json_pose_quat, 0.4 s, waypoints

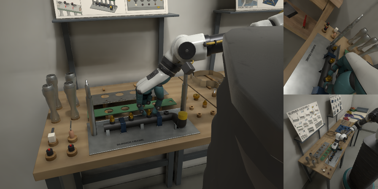R 318 -361 56, 0 -1 -100, 90 44 0, 8, tips 15 30 124, 15 64 125, 6 43 72, -10 42 65, -22 39 59. Base. Camera 162 185 393, 28 -85 -44, -95 -30 -2
{"arm": {"position": [0.318, -0.361, 0.056], "rotation": [0.003, 0.531, 0.847, -0.003], "gripper": 0.008, "thumb": [0.015, 0.030, 0.124], "index": [0.015, 0.064, 0.125], "middle": [0.006, 0.043, 0.072], "ring": [-0.010, 0.042, 0.065], "little": [-0.022, 0.039, 0.059]}, "base": [0.000, 0.000, 0.000]}

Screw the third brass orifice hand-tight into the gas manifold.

{"arm": {"position": [0.319, -0.360, 0.057], "rotation": [0.001, 0.195, 0.981, -0.001], "gripper": 0.007, "thumb": [0.015, 0.031, 0.124], "index": [0.015, 0.063, 0.125], "middle": [0.006, 0.043, 0.074], "ring": [-0.010, 0.041, 0.065], "little": [-0.022, 0.040, 0.059]}, "base": [0.000, 0.000, -0.001]}
